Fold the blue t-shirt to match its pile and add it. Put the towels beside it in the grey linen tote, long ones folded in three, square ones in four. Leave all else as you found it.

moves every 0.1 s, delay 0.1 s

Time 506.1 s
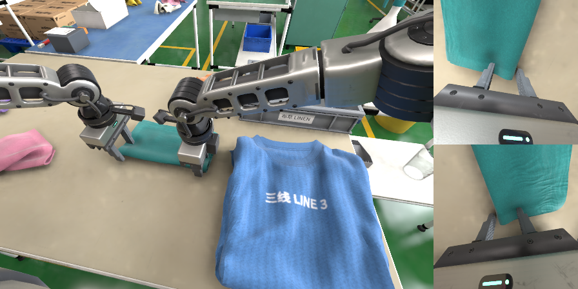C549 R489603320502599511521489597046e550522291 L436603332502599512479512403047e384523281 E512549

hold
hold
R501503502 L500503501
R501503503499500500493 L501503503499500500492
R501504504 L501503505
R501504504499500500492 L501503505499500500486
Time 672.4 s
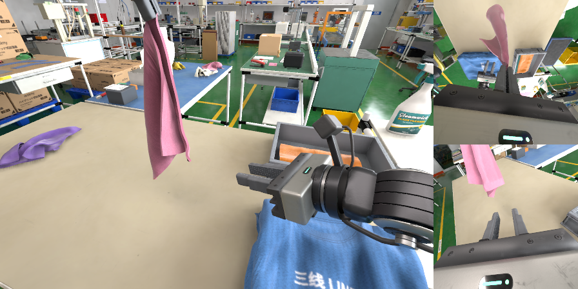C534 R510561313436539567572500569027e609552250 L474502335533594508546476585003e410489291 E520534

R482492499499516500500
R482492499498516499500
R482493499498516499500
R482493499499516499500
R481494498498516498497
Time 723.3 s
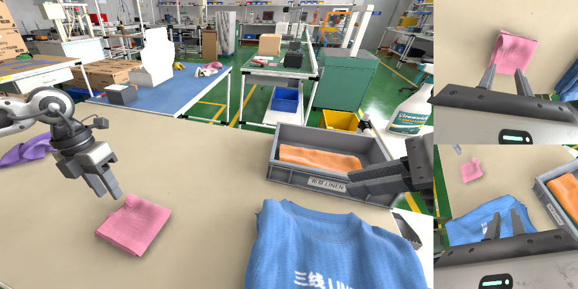C534 R555560304441569541555497584022e624544223 L440587321518598494593481468041e379533273 E520534

L522500491504500511500
L522500492504500511500
Re500500501 L522500492504500511500e517498529
L521500492504500510500
L513500495502500507500
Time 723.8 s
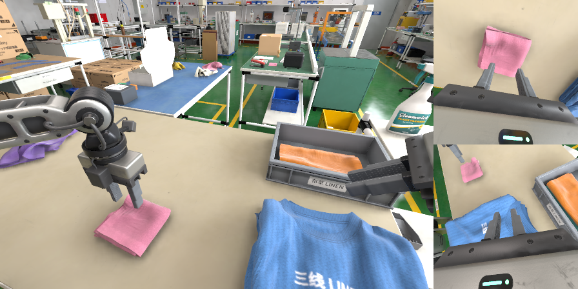C535 R555559305441569541555497584022e624544224 L452587316497600502594503467046e387532287 E520534

L505501498500500502503
hold
L499500500
hold
hold
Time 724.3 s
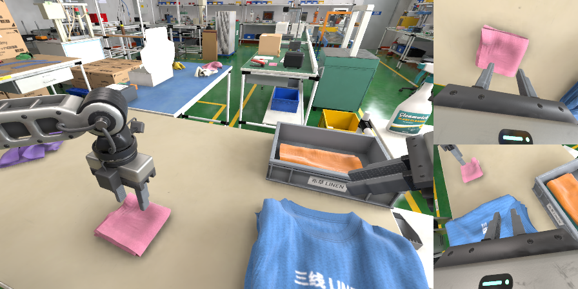C534 R555559304441569541555497584022e624544224 L453587316496600502594505467049e388532289 E520534

L507512498505502503500
L513523495510504505497
L516528494512505506500
L515528495512504506500
L509529497508502504500
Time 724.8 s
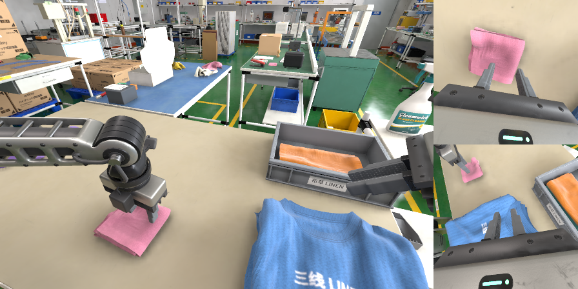C534 R555559304441569541555497584022e624544224 L459598314487598518591519464046e395536296 E520534

L502529499503501503500
L498521500
L499513500
L500508500
L500507500
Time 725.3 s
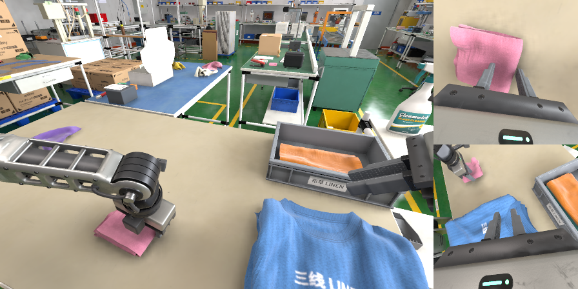C534 R555559304441569541555497584022e624544224 L459608314485597521591522464046e397540298 E520534

L500505500
hold
hold
L498502501
L497502501500500500494
L495502502
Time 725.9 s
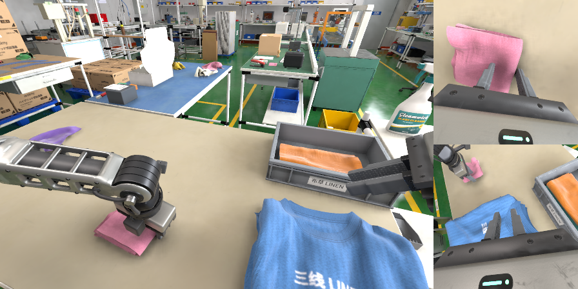C534 R555560305441569541555497584022e624544224 L459608314485597521591522464046e397540298 E520534

L494502502500500500487
L494502502
L495502502500500500493
L495502502
L495502502500500500493
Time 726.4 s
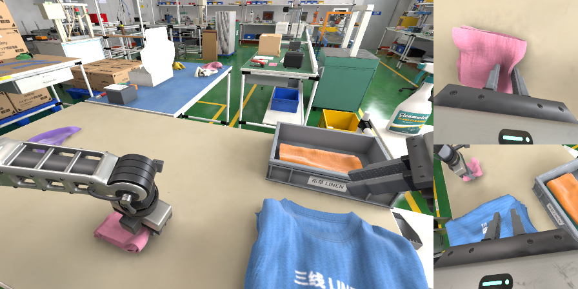C534 R555559305441569541555497584022e624544224 L457608315485596522590522464027e395540296 E520534

L494502502
L493503503499499500490
L494503502499499500490
L496503501500500500493
L498503500500500500493
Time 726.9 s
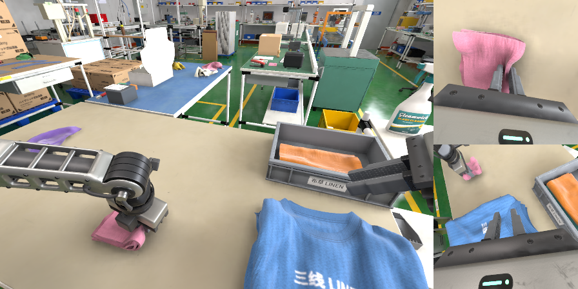C534 R555559305441569541555497584022e624544224 L455608316485596522591522464013e393539294 E520534

L498504500499500500494
L498504501499500500494
L498505501499500500494
hold
L498505501500499501500
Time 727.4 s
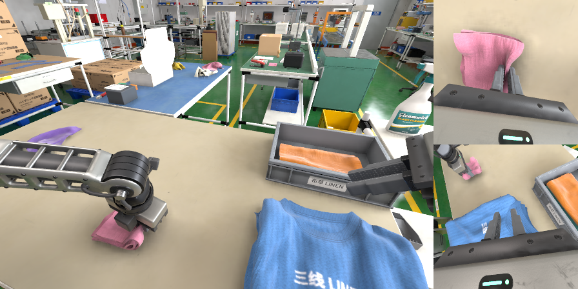C534 R555559305441569541555497584022e624544224 L455607316486597521590521463011e393539294 E520534

hold
hold
L496497501
L495489502
L495484502499500500495
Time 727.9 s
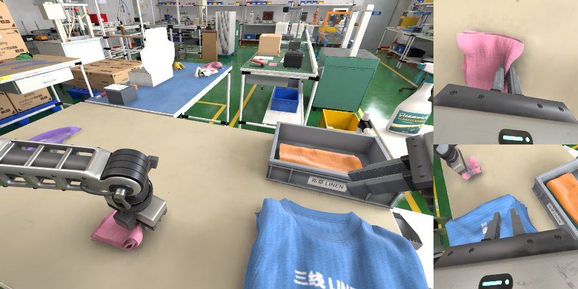C534 R555559304441569541555497584022e624544224 L454605316485597521591522464009e392538293 E520534

L496481502
L495480503
L494481503500500499500
L494481504
L494481503
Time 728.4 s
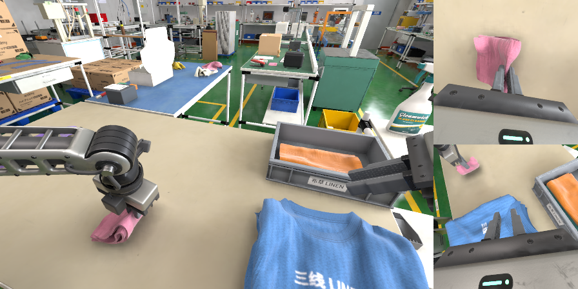C534 R555559305441569541555497584022e624544224 L451595317486597521591521464009e389535289 E520534

L494481504500500500500
L493481504
L495480505500503500500
L497479505500505500500
L498479505500506500500
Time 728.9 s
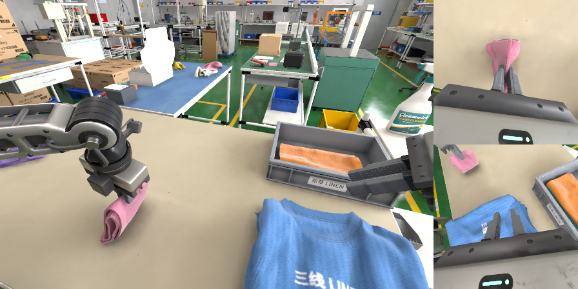C534 R555559304441569541555497584022e624544224 L449584320488597521590520460009e387533286 E520534

L498479505500507500500
L498479506500508500500
L498480506500507500500e499493497
L499488504
L500496501
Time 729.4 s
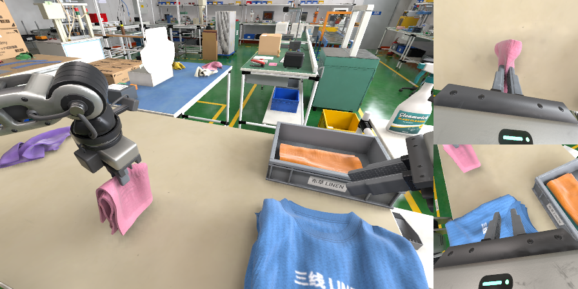C534 R555560305441569541555497584022e624544224 L448574322490597523585520451009e386530285 E520534

L500500500499501501500
hold
L500500500500501500500
hold
hold
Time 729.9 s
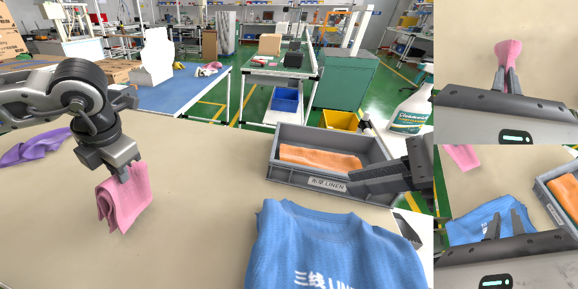C534 R555560304441569541555497584022e624544223 L447574322490597522585520451009e386530285 E520534

hold
hold
hold
hold
hold
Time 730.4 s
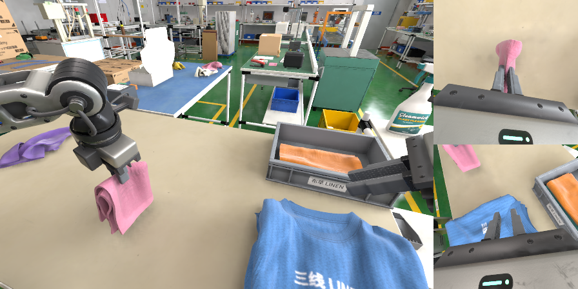C534 R555560304441569541555497584022e624544223 L447574322490597522585520451009e386530285 E520534

hold
hold
hold
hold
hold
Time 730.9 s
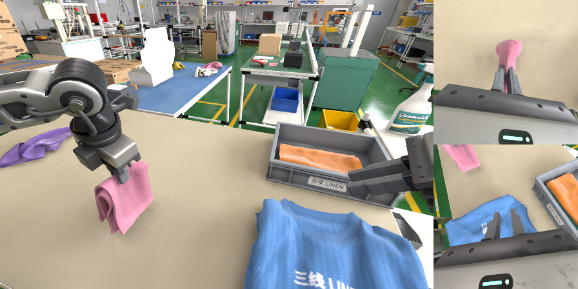C534 R555560304441569541555497584022e624544223 L447574322490597522585520451009e386530285 E520534

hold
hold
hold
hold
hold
